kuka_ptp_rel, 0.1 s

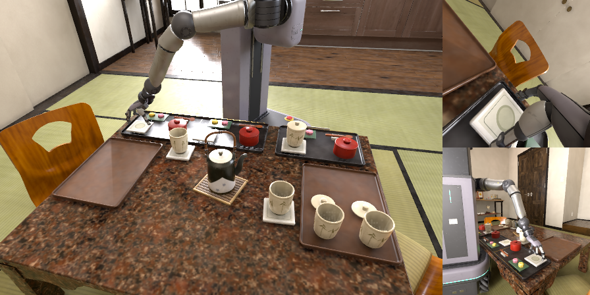R joints 91 131 -19 64 -9 8 39, -361 -481 369, 0 0 -100, -91 -43 0, 81, tips 13 -11 103, 20 88 105, 5 90 105, -9 35 66. Torso joints 442. Base. Camera 632 -1063 996, -53 61 -58, 77 64 -3

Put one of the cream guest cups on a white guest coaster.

; hold
